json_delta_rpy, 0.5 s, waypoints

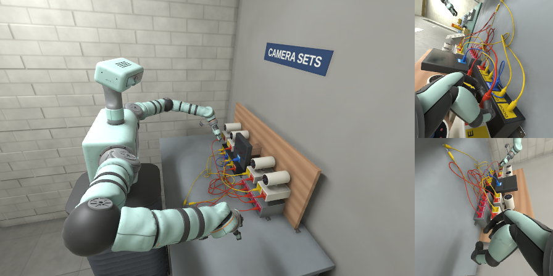R 420 -417 192, 44 -20 -88, 42 91 0, 12, tips 14 22 91, 14 56 91, 5 37 62. L 588 302 123, 38 2 -93, -5 100 0, 2, tips 16 -28 90, 17 -47 91, 5 -38 53. Base. Camera 175 -786 779, 25 84 -48, 96 -26 5

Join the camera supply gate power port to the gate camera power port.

{"right": {"position": {"x": -0.5, "y": -0.3, "z": 0.1}, "rotation": {"roll": 0.1, "pitch": 0.0, "yaw": 0.0}, "grip": 0.15, "thumb": {"thumb_x": 0.6, "thumb_y": -0.6, "thumb_z": -0.5}, "index": {"index_x": 0.0, "index_y": 0.0, "index_z": -0.1}, "middle": {"middle_x": 0.0, "middle_y": 0.1, "middle_z": 0.2}}, "left": {"position": {"x": 3.4, "y": -1.3, "z": 0.5}, "rotation": {"roll": 0.1, "pitch": 0.3, "yaw": -3.2}, "grip": 0.00, "thumb": {"thumb_x": -0.3, "thumb_y": -5.2, "thumb_z": -2.2}, "index": {"index_x": -0.5, "index_y": 6.1, "index_z": -3.0}, "middle": {"middle_x": 0.0, "middle_y": 0.0, "middle_z": -0.1}}, "base": {"forward": 0.0, "left": 0.1, "turn_left": 0.0}}
